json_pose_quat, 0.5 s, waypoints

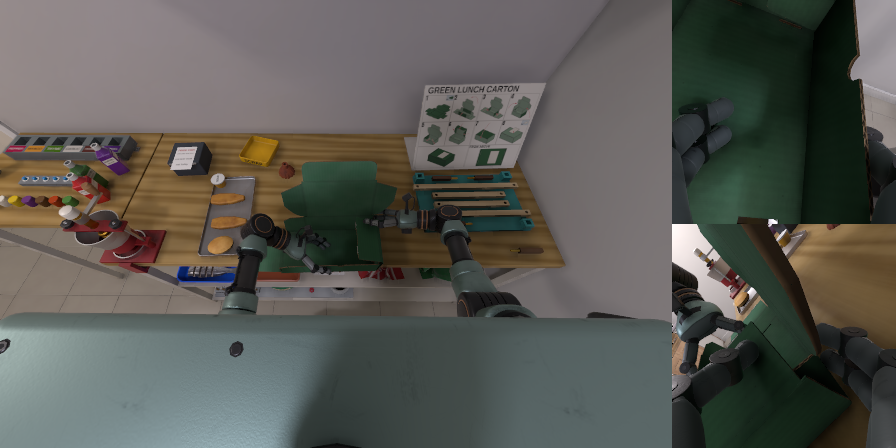R 500 -107 79, 16 95 -26, 70 -29 -65, 44, tips 0 -28 144, 12 30 146, -12 36 146. L 379 36 38, -9 -76 -65, -95 -13 28, 82, tips 0 51 146, 12 -46 147, -12 -49 145. Base. Head 1 62. Camera 115 0 760, 47 1 -88, 1 -100 0
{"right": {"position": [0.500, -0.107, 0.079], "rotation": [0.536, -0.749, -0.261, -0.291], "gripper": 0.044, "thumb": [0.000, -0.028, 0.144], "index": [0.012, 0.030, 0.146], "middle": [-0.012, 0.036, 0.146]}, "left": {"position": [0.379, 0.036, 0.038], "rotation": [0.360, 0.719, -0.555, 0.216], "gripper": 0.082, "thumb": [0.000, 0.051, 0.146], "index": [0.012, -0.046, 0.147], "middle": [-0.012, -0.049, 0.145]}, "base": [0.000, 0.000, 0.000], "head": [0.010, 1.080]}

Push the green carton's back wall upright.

{"right": {"position": [0.501, -0.106, 0.079], "rotation": [0.536, -0.749, -0.260, -0.292], "gripper": 0.025, "thumb": [0.000, -0.022, 0.144], "index": [0.012, 0.021, 0.145], "middle": [-0.012, 0.022, 0.145]}, "left": {"position": [0.373, 0.036, 0.028], "rotation": [0.374, 0.723, -0.547, 0.195], "gripper": 0.081, "thumb": [0.000, 0.049, 0.145], "index": [0.012, -0.047, 0.147], "middle": [-0.012, -0.049, 0.147]}}
